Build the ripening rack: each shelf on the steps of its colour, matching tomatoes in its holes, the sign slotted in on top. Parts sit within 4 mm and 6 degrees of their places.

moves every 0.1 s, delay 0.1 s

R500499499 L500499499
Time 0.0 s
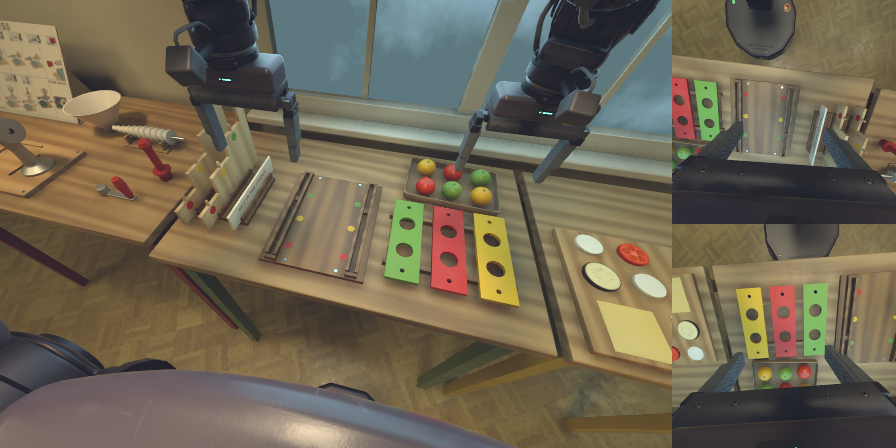C552 R566573332500600500403500523110e590497260 L470564334500600500403500522110e415492280 E513552

R500498499 L500498499
R500494498e499495502 L500494498e502494502
R500488498e499488502 L500488498e502488502
R500482498e499483503 L500482498e502483502
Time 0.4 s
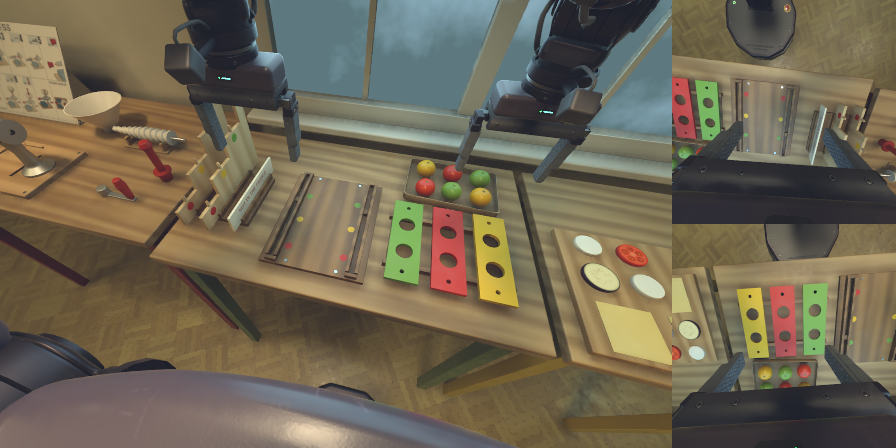C552 R566573332500600500403500523110e590497259 L470564334500600500403500522110e415492280 E513552

R500478498e498481503 L500478499e503480502
R500474499e497479502 L500473499e504478501
R500476499e497479502 L500476499e503479501
R500480499e498481503 L500480499e502480502
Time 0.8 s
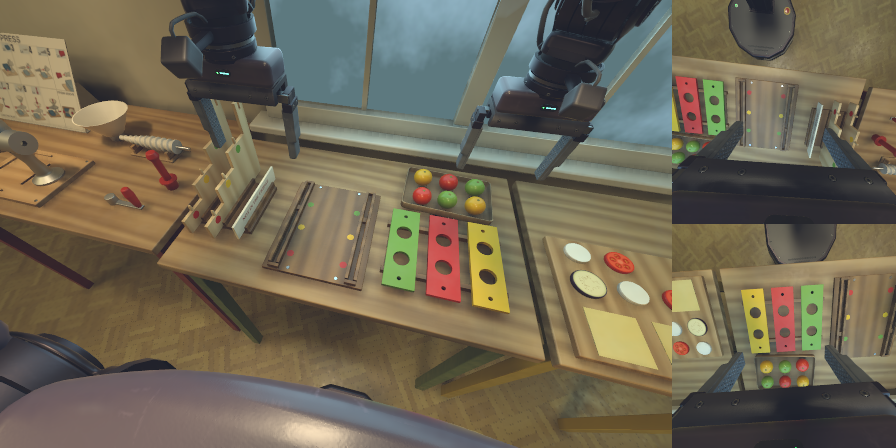C552 R566572332500600500403500523110e590498259 L470562334500600500403500522110e416493280 E513552

R500481499e499481503 L500481499e502480502
R500479499e499481503 L500480499e502480502
R500479498e498481502 L500479498e502480502
R500481498e499481502 L500480498e502481502
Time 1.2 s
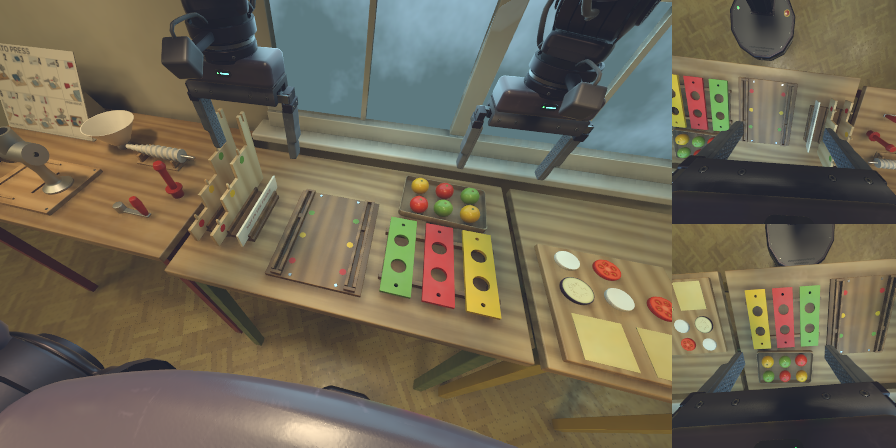C552 R566572332500600500403500523110e590496259 L470563334500600500403500522110e416492280 E513552

R500480498e499481503 L500480498e502480502
R500479499e499481503 L500480499e502480502
R500480499e498481503 L500480499e502480503
R500480499e498480503 L500479499e503480502
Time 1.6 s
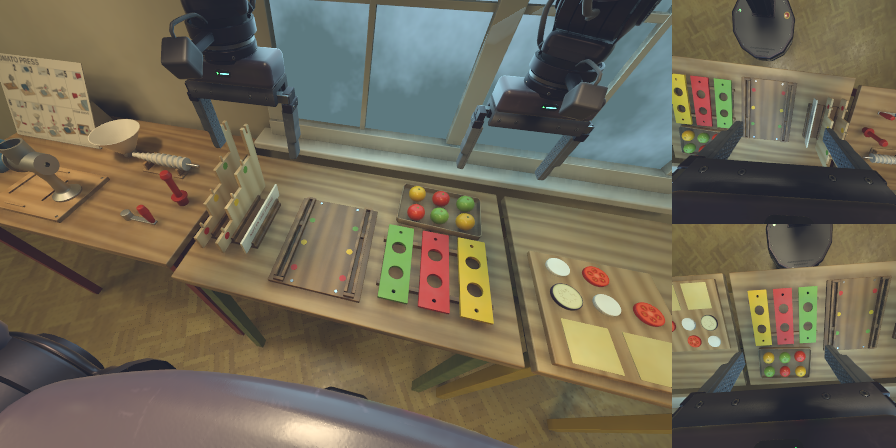C552 R566572332500600500403500523110e590496259 L470563334500600500403500522110e416492280 E513552

R500479499e498480502 L500478498e503480502
R500480498e499481503 L500480498e502480502
R500480498e499481503 L500480498e502480502
R500480498e499481503 L500480499e502480503
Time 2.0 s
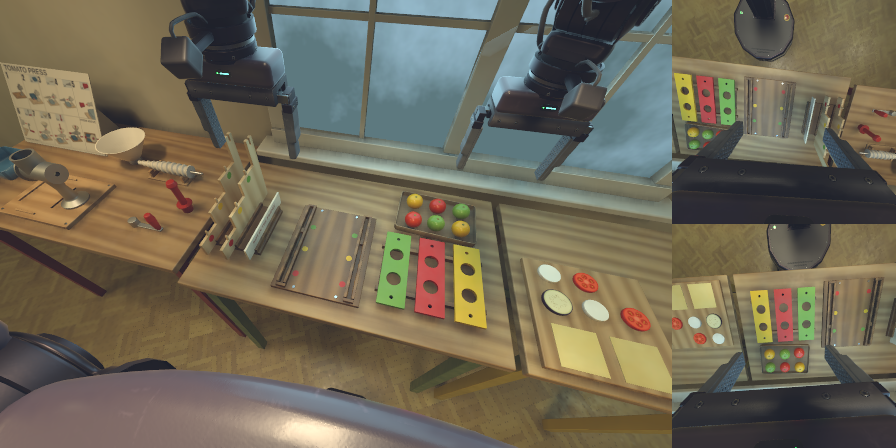C552 R566572332500600500403500523110e590498259 L470563334500600500403500522110e416493280 E513552

R500483499e500482503 L500483499e501481504
R500489499e500486504 L500489499e501486504
Re500494503 L500495498e501493503
hold
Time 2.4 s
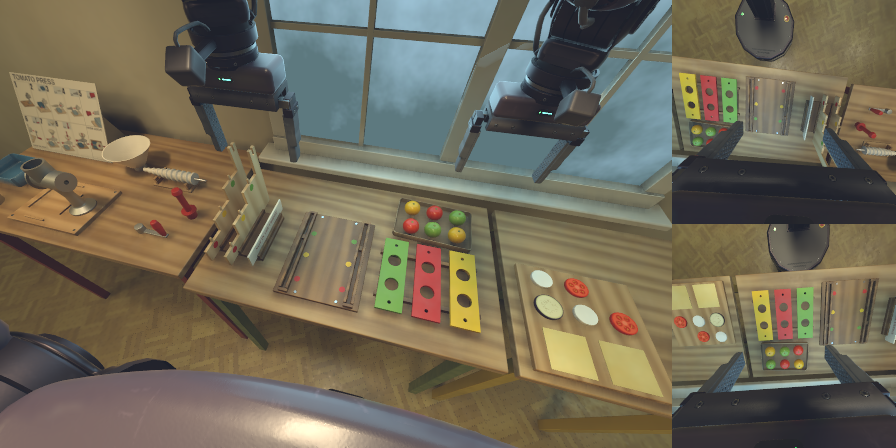C552 R566574332500600500403500523110e590497259 L470565334500600500403500522110e415493280 E513552

hold
R500498498
hold
hold
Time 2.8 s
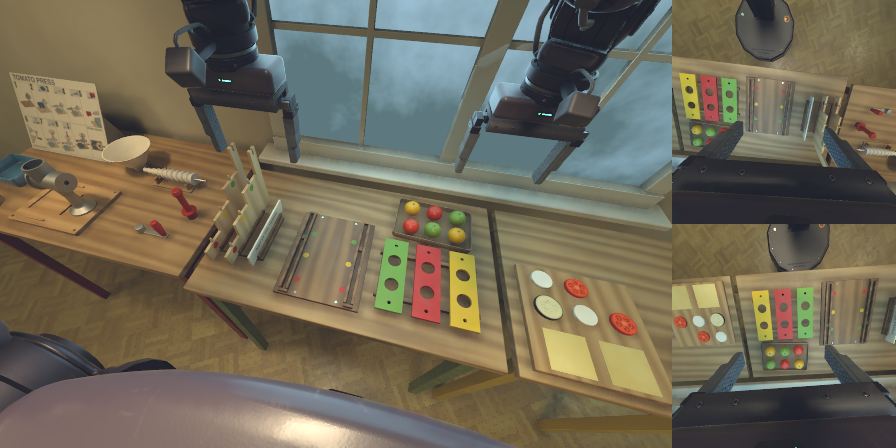C552 R566574332500600500403500523110e590497259 L470565334500600500403500522110e415492280 E513552

B504503501
B512509504
B521516507
B530522510
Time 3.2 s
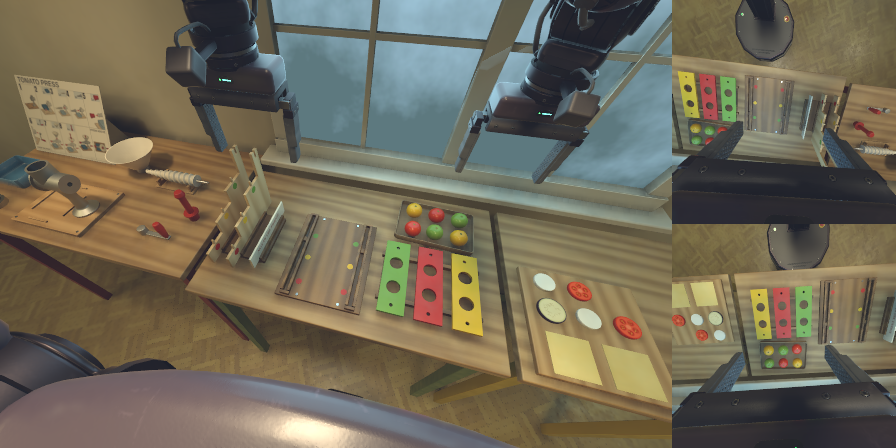C552 R566573333500600501403499523110e590497260 L470564334500600500403500522110e415492282 E513552

B536527512
B540530513
B541530514
R500497495 B540529513
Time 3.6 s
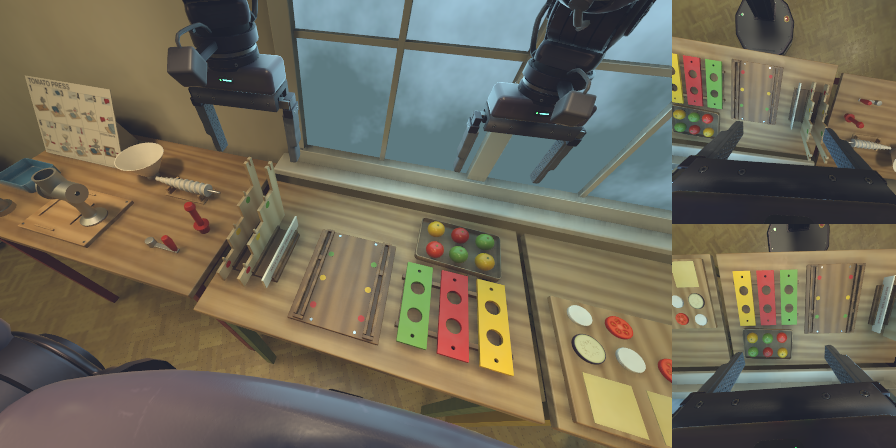C552 R566574332500600500403500523110e591497256 L470565334500600499402500522110e417492278 E513552

B536526512
B529522510
B522517508
B513510504
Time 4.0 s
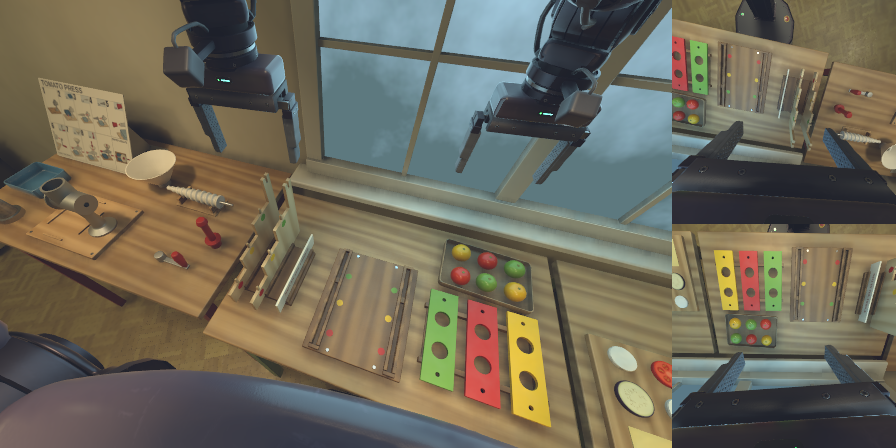C553 R566574331500600500403500523110e592497256 L470565333500600499403500522110e416492277 E513552

hold
hold
R503499495 L503498495 B500500500
E489498
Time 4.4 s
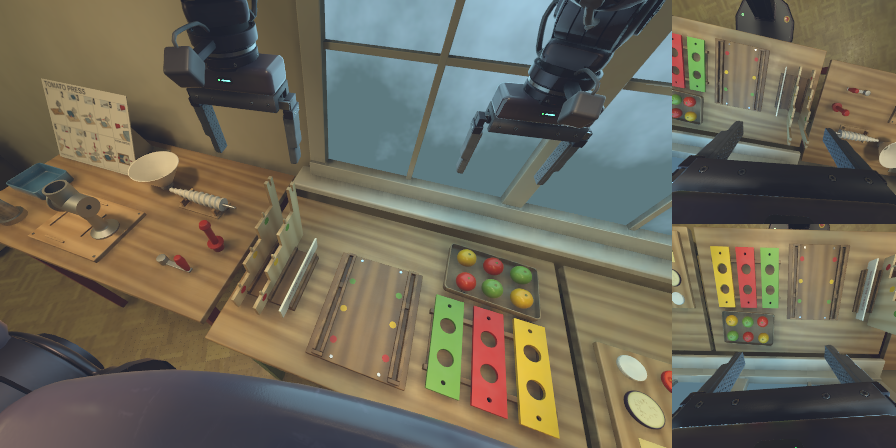C552 R566573331500600500403500523110e591497258 L470564333500600500403500522110e415492279 E513552

E469496
E451493
E450493
E466495
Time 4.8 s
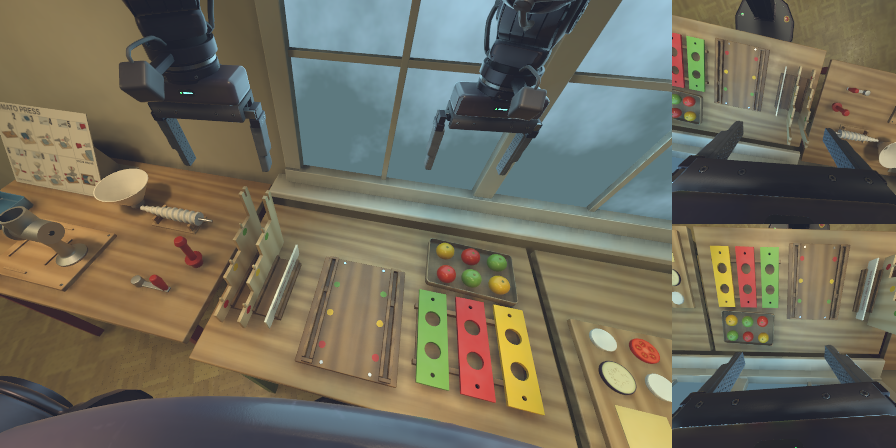C551 R551574340500600500400500509110e586497271 L456565329500600499400500509110e409493268 E505551

hold
hold
hold
hold
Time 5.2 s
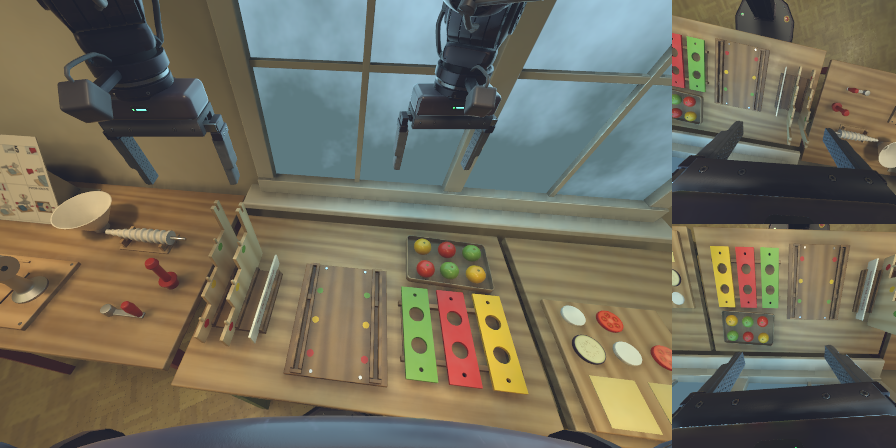C550 R542574344500600500400500500110e582498279 L448565324500600500400500500110e406493260 E500550

hold
hold
R503506495 L501504500500506500500
R507516490 L503509501500513500500
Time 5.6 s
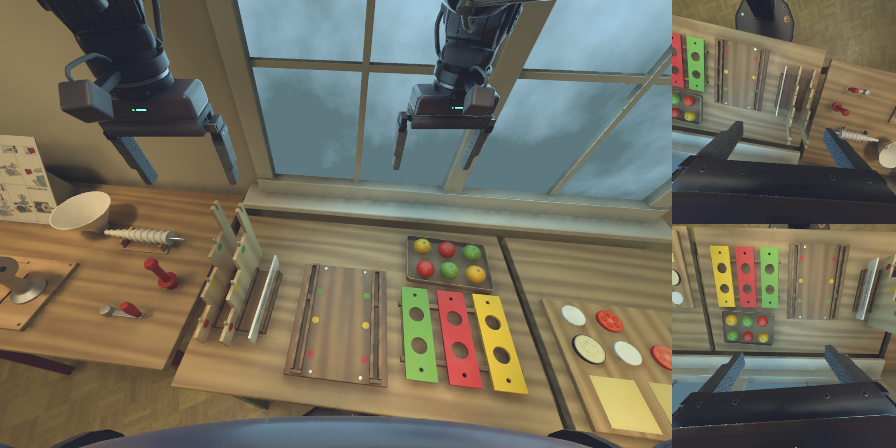C551 R542575344500600500400500500110e582498278 L448565324500600500400500501110e406493259 E500550

R512529485500501500500 L504517505500523500500
R517539482500502500500 L505524509501533500500
R519545480e527518499 L505529510500538500500e499511520
R518547479500501500500e528523500 L503529510500539500500e496516524
